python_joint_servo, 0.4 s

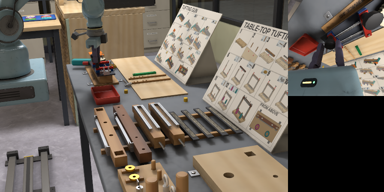R joints -28 32 -8 136 20 14 18, 390 131 859, 1 1 -100, 39 92 2, 32. Torso joints 523. Base. Camera 177 -1373 1218, 24 91 -33, 96 -27 -4
arm.servo_j([-0.494, 0.560, -0.145, 2.375, 0.343, 0.245, 0.313])
arm.gripper.move(0.032)
torso.move(0.523)
base.move(0.000, 0.000, 0.000)

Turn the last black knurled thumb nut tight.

arm.servo_j([-0.368, 0.545, 0.018, 2.407, -0.045, 0.210, -0.164])
arm.gripper.move(0.033)
